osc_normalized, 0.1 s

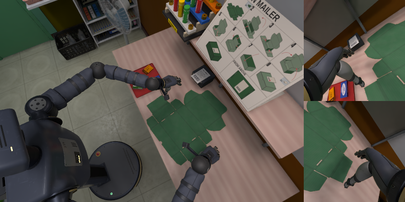R 667 -266 988, -8 -8 -99, 97 20 -10, 96, tips 15 -12 123, 21 106 124, 4 106 125, -13 107 122, -28 104 102. L 717 167 989, 14 2 -99, -98 -12 -14, 96, tips 15 12 123, 21 -106 124, 4 -106 125, -13 -107 122, -28 -104 102. Base. Camera 444 -242 1926, 11 39 -91, 90 -44 -7

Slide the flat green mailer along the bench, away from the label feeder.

[0.093, 0.020, -0.143, -0.012, 0.009, 0.030, -1.00, 0.000, 0.000, 0.000, 0.000, 0.000, 0.000, 0.000, 0.000, 0.000, 0.000, 0.000, 0.000, 0.000, 0.000, 0.000, 0.078, 0.005, -0.141, 0.002, -0.025, 0.013, -1.00, 0.000, 0.000, 0.000, 0.000, 0.000, 0.000, 0.000, 0.000, 0.000, 0.000, 0.000, 0.000, 0.000, 0.000, 0.000, 0.000, 0.000, 0.000]
